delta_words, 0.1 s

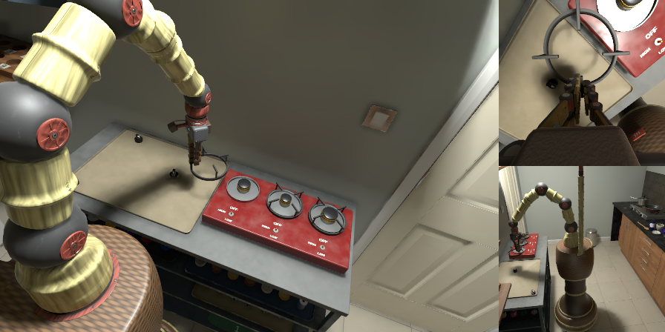R -99 731 786, -1 100 1, 45 1 -90, 4. Base. Camera 912, 10 68 73, 99 -14 0

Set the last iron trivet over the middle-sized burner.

R right 55 up 11 near 17 tipright 1 close 4 B500500500
